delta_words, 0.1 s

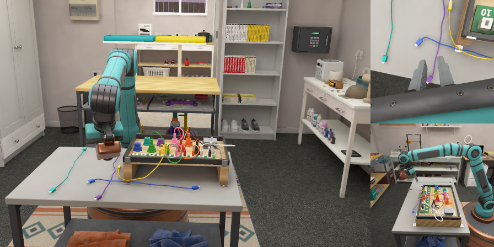R -260 444 1092, -13 93 35, 93 0 36, 22. Camera 568, 1 29 96, 100 -2 0

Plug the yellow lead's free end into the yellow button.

R right 1 down 2 away 8 tipaway 2 cw 4 tipright 3
